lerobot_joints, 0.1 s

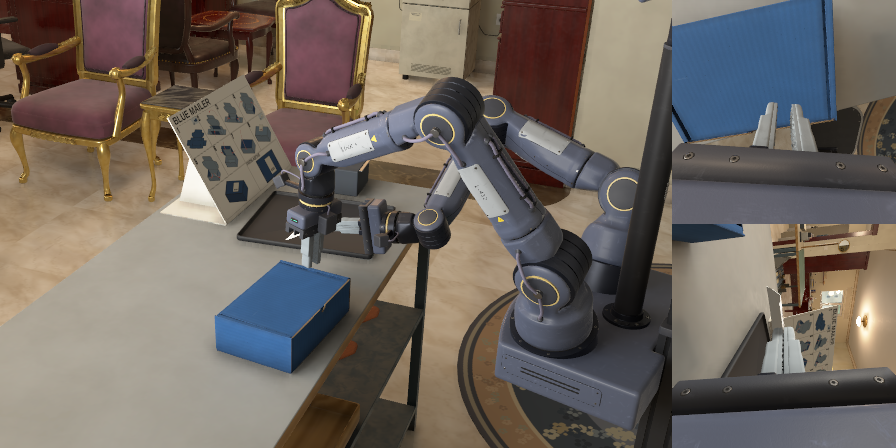R joints -5 76 40 100 16 -77 -151, 587 116 134, 96 21 -18, 17 4 98, 0. L joints 3 30 -3 88 -22 58 -1, 520 288 146, 7 0 -100, -10 -99 -1, 14. Torso joints 534. Base. Camera -367 1472 945, 52 -74 -44, -81 -58 2
{"right_j1.pos": -5.5, "right_j2.pos": 75.9, "right_j3.pos": 40.4, "right_j4.pos": 100.3, "right_j5.pos": 16.0, "right_j6.pos": -77.4, "right_j7.pos": -150.9, "right_grip.pos": 0, "left_j1.pos": 3.0, "left_j2.pos": 29.8, "left_j3.pos": -2.7, "left_j4.pos": 88.0, "left_j5.pos": -21.5, "left_j6.pos": 57.9, "left_j7.pos": -1.0, "left_grip.pos": 13, "t1.pos": 533.5, "forward.pos": 0.0, "left.pos": 0.0, "turn_left.pos": 0.0}

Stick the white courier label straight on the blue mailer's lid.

{"right_j1.pos": -13.7, "right_j2.pos": 80.2, "right_j3.pos": 41.8, "right_j4.pos": 94.8, "right_j5.pos": 20.3, "right_j6.pos": -81.6, "right_j7.pos": -152.5, "right_grip.pos": 0, "left_j1.pos": 8.5, "left_j2.pos": 33.0, "left_j3.pos": -2.1, "left_j4.pos": 79.1, "left_j5.pos": -20.5, "left_j6.pos": 61.8, "left_j7.pos": -11.0, "left_grip.pos": 13, "t1.pos": 532.8, "forward.pos": 0.0, "left.pos": -0.1, "turn_left.pos": 0.0}
